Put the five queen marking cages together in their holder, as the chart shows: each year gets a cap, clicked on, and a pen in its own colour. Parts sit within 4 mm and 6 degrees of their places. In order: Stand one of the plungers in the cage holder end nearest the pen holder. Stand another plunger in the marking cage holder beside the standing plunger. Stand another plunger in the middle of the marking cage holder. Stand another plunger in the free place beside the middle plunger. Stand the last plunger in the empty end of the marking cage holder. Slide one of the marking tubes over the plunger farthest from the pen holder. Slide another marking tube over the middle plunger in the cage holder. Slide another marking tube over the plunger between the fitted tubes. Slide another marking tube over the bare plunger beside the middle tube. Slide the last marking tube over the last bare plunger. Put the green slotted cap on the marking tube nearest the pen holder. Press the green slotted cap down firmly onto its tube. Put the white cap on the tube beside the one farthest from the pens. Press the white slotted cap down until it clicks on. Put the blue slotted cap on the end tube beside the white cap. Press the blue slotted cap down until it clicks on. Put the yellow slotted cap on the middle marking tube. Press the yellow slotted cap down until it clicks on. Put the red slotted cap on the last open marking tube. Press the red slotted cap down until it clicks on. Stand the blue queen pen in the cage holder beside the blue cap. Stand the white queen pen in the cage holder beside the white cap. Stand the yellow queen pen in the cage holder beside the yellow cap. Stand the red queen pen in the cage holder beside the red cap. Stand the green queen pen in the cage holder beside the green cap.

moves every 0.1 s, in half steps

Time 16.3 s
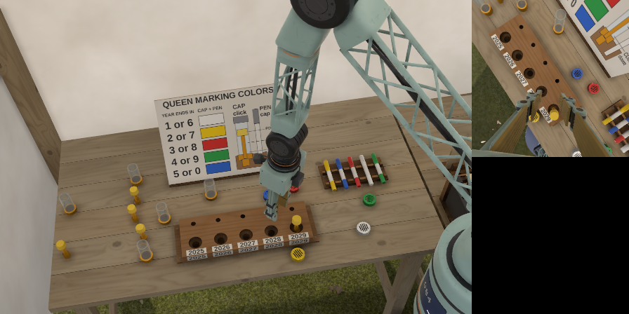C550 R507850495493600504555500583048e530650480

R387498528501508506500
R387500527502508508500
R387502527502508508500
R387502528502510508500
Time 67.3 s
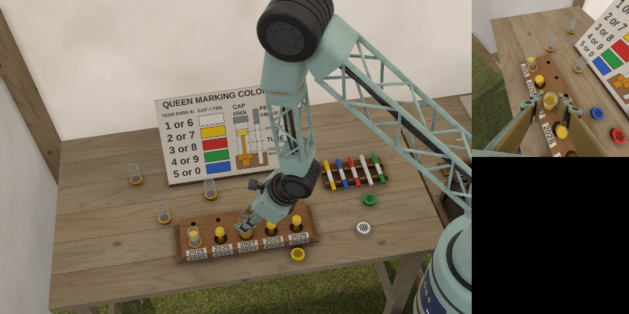C550 R482853486455587520540500592034e514662472

R500524500
R500518500
R502512500
R502510500
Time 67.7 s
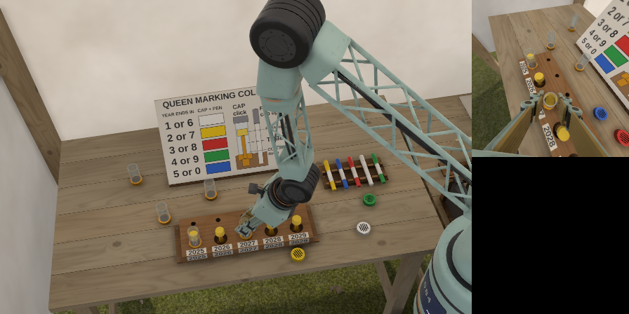C550 R482858486455587520540500592034e511666473

hold
hold
hold
R500500500500500500510
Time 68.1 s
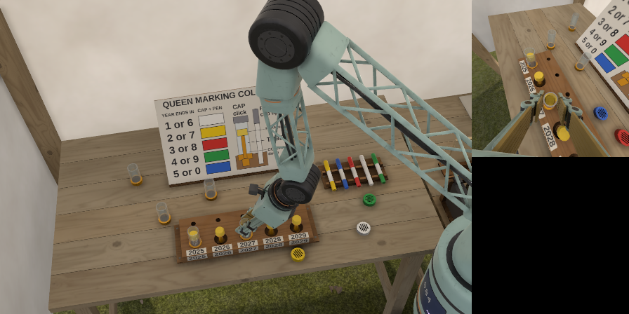C550 R483858486455587520540500592034e511667474

R500502500500500500508
hold
R498500500
R500490500500500500514
